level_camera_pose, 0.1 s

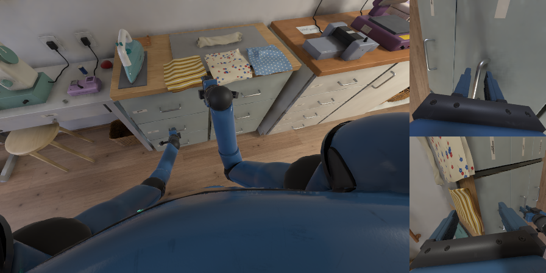R 4 443 482, -19 58 79, 13 82 -56, 90. L -229 877 521, -19 59 78, -13 -81 57, 32. Base. Camera 1334, 0 88 48, 100 0 0
R501611370481558579513582444090 L443719380481559578487419557032 B500500500

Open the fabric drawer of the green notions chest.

L443719380481559578487419557000
